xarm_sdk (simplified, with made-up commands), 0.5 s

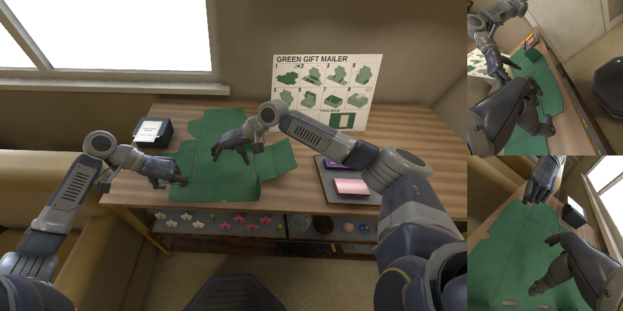R 519 -16 45, 0 0 -100, 23 97 0, 96, tips 16 -12 123, 24 106 124, 6 106 125, -10 41 66, -21 39 60. L 427 175 26, 0 -14 -99, 2 99 -14, 28, tips 16 -17 107, 16 -77 107, 6 -44 75, -9 -40 66, -21 -39 60. Base. Head -3 50. Camera 111 -3 556, 64 -3 -77, -5 -100 0
right.set_servo_cartesian([518.7, -16.3, 45.3, 180.0, -0.2, 166.7])
right.set_gripper_position(850)
right.move_thumb(15.6, -11.9, 123.1)
right.move_index(23.8, 105.5, 124.3)
right.move_middle(6.4, 106.4, 125.5)
right.move_ring(-9.7, 40.6, 66.0)
right.move_little(-21.3, 39.0, 59.8)
left.set_servo_cartesian([426.6, 175.4, 26.0, -171.8, -0.1, 178.7])
left.set_gripper_position(252)
left.move_thumb(15.8, -17.0, 106.5)
left.move_index(16.1, -77.1, 107.3)
left.move_middle(6.1, -43.7, 74.6)
left.move_ring(-9.5, -40.1, 66.1)
left.move_little(-21.4, -39.4, 59.6)
base.move(0.0, 0.0, 0.0)
head.move(-3.0, 49.9)

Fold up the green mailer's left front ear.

right.set_servo_cartesian([517.9, -16.1, -0.1, 179.9, 0.2, 166.7])
right.move_thumb(15.4, -11.4, 123.5)
right.move_index(23.9, 105.6, 124.7)
right.move_middle(6.5, 106.7, 125.4)
right.move_little(-21.5, 38.9, 59.2)
left.set_servo_cartesian([426.7, 176.7, 9.4, -171.8, -0.1, 178.7])
left.set_gripper_position(249)
left.move_thumb(15.7, -17.2, 105.9)
left.move_index(16.0, -76.4, 107.2)
left.move_middle(6.1, -43.7, 74.8)
left.move_little(-21.3, -39.5, 59.7)
base.move(0.0, -0.1, 0.0)
